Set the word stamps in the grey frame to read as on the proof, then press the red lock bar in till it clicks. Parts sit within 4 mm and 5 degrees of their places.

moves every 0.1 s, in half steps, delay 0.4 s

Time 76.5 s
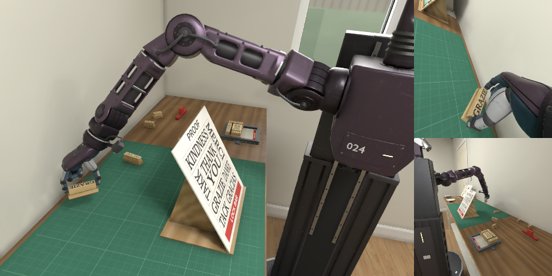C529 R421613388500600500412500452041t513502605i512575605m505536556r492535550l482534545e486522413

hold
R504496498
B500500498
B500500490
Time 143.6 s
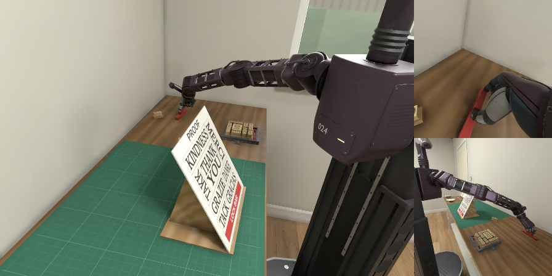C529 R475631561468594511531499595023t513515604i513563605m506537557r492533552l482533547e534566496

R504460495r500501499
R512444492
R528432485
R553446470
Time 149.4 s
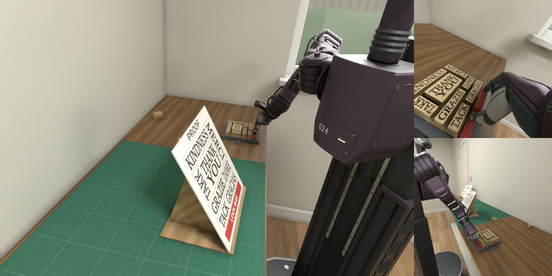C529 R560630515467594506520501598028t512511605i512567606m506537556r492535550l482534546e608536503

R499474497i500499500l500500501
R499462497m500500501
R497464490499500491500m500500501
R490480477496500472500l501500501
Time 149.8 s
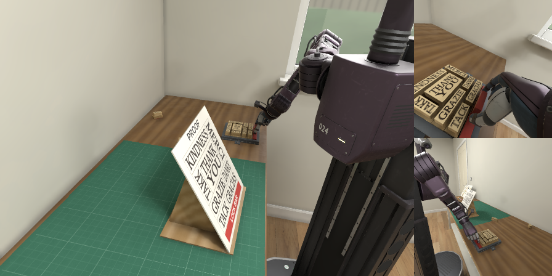C529 R560630515467594506520501598032t512509605i512570606m506537561r492534554l482534548e608536503

R484496465494500456500l501499501
R484502461493500449500
R488506467493500458500
R495510481
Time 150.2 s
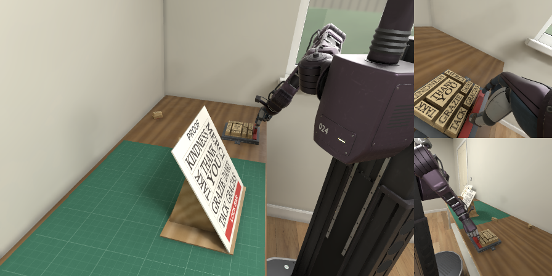C529 R560624515468595506520500598031t513509605i512569606m505537562r492534555l481534549e608531502

R499514493499500493500
R501514498
R499518497
R499524497
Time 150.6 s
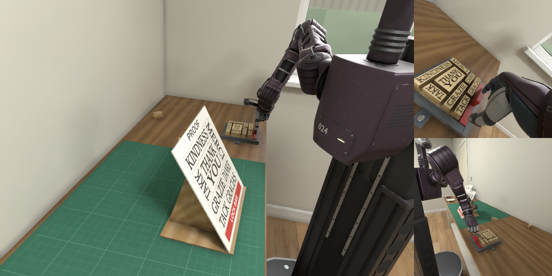C529 R558624508497600502520499598031t513509605i512569606m505537562r492534555l482533550e592529508

R498526499
R500526500i501499500
R500528500
hold
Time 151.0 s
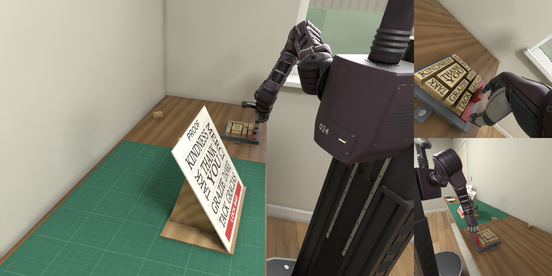C529 R558625507500600503520498598032t513509605i513570605m505537562r492534555l482533550e588531509

hold
Ri501499502
hold
R498524499i501498503
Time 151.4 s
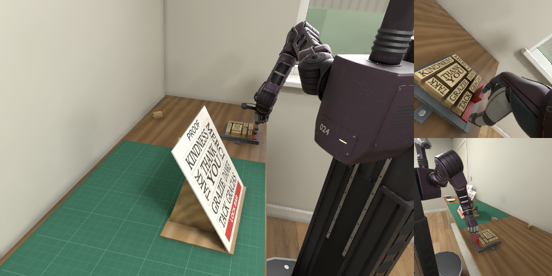C529 R558625507500600505520495598032t513509605i512570604m505537562r492534555l482533550e587532509

R498516499
R499506502
R500498506
R501490513
R505490530
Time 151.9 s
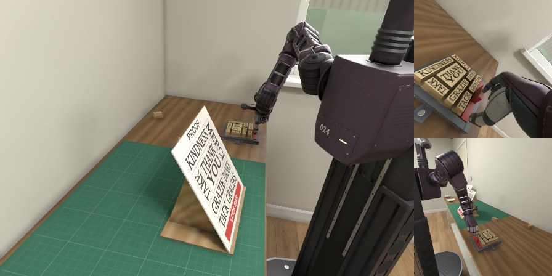C529 R559625507500600505520495598032t513509605i513570605m505537562r492534555l482533550e587532509

R509494542i500501499
R509514532i499501499
R504532512
R498536499
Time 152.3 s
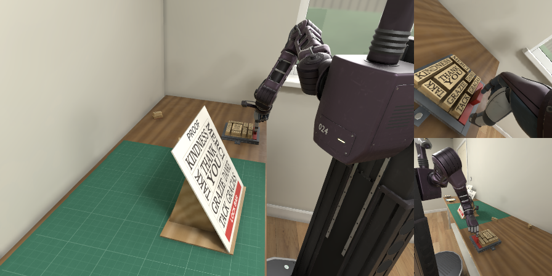C529 R559624510500600502520498598031t513509605i513568607m505537562r492534555l482533550e589530508

R496526498
R499514497
hold
hold
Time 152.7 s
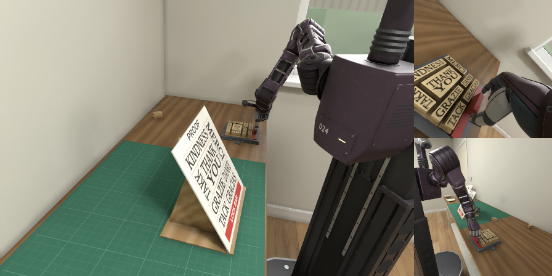C529 R560628515500600501520499598031t513509605i513569606m505537562r492534555l482533550e591529508

Rt500505500i500496500
hold
Rt500505500i500495500
Rt500504500i500495500
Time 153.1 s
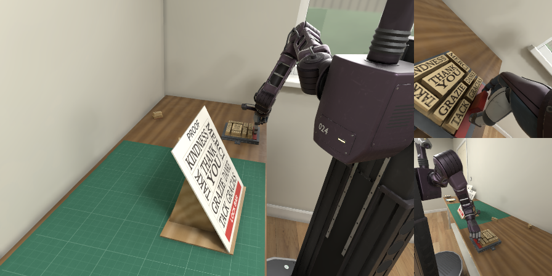C529 R560630515500600501520499598031t513509605i513569606m505537562r492534555l482533550e589532509

Rt500504500i500494500
Rt500504500i500499500
Rt500503499i500495499
Rt500506499i501492499m500500497r500500498l500500498
Rt500505499
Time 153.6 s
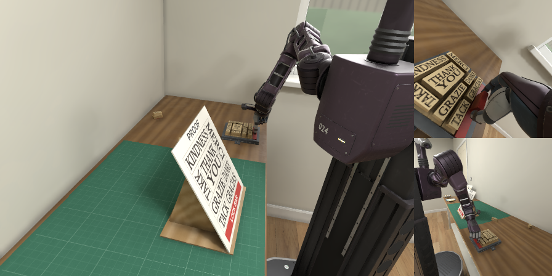C529 R560630515500600501520499598023t513514605i512565606m505537562r492534555l482533550e589532509

R499496497t500506499i501491499r500500497
Rm500500497l500500498
R499494497r500500498
R499492497m500500497r500500498l500501498
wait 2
Rm500500499r500501499
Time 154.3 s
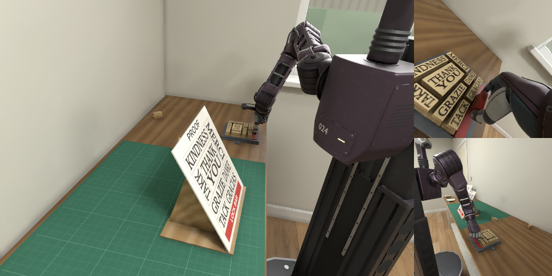C529 R560630515500600501520499598022t513515604i513564606m505537559r492534553l482533547e589531509

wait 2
R500500496
R500502496t500505499i500494499
Rt500502500i500498500
Rt500499500i500501500
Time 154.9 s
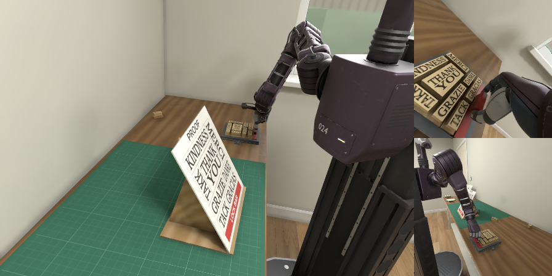C529 R560630515500600501520499598023t513515604i513563606m505537556r492534550l482534546e589531508

R499500497t500496500i500503500
Rt500494500i500505500
Rt500494500i500506499m500500503r500500502l500500501
Rt500497500i500504499m500500505r500499503l500499503
Ri500501500m500500505
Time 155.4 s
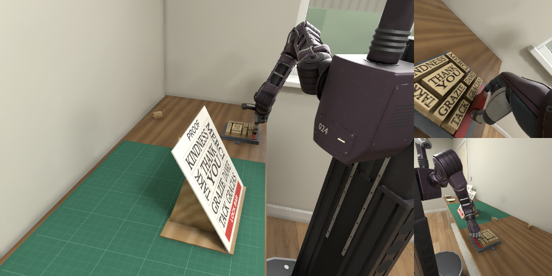C529 R560630515500600501520499598023t513515604i512565606m505537556r492535550l482534546e589531509

R499498497m500500504r500499502l500499503
R499488497i500499500r500500502
R499474497
R499454497
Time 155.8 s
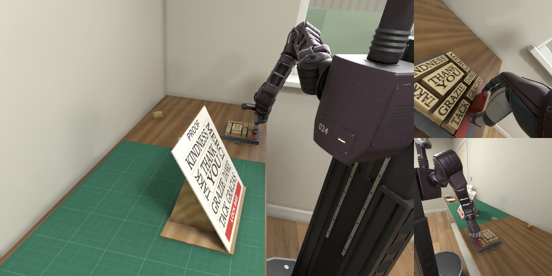C529 R560630515500600501520499598032t513509604i512570605m505537558r492534552l482534547e589531509

R499438497r500500501
R499430497
R499434497
R498446499
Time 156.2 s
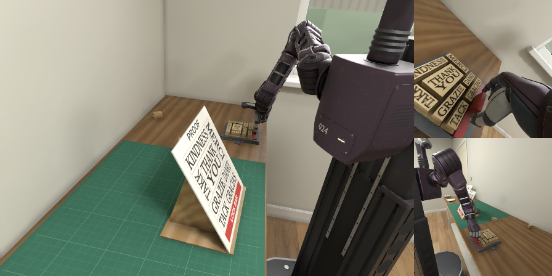C529 R560628515500600501520499598031t513509604i512570605m505537562r492534554l482533549e590530508

R498460499e507460483
R499476497e496472490
Re495486496
hold
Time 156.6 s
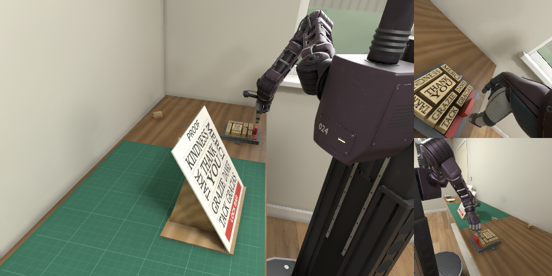C529 R560615515500600501520499598031t513509604i512570605m505537562r492533555l482533550e597520504

hold
hold
hold
hold
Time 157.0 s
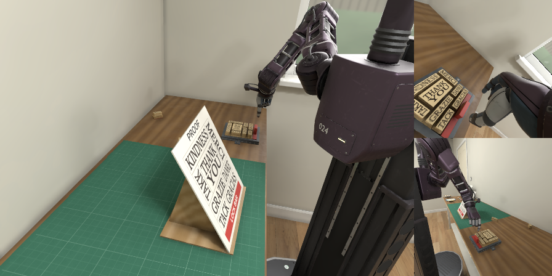C529 R560610515500600501520499598031t513509604i512570605m505537562r492534555l482533550e597515501

hold
hold
hold
hold
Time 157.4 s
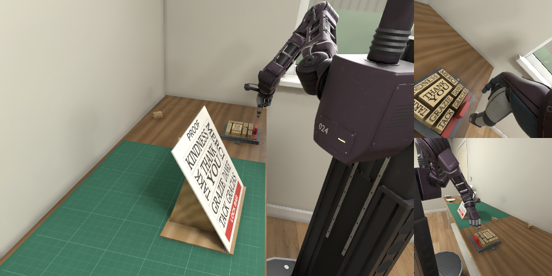C529 R560610515500600501520499598031t513509604i512570605m505537562r492534555l482533550e597515501

hold
hold
hold
hold
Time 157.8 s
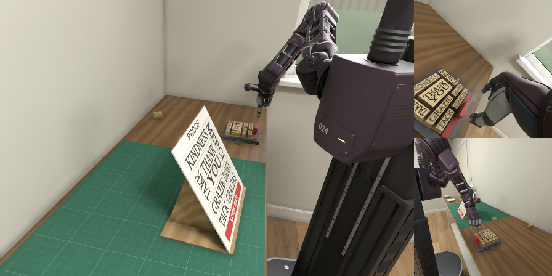C529 R560610515500600501520499598031t513509604i512570605m505537562r492534555l482533550e597515501

done
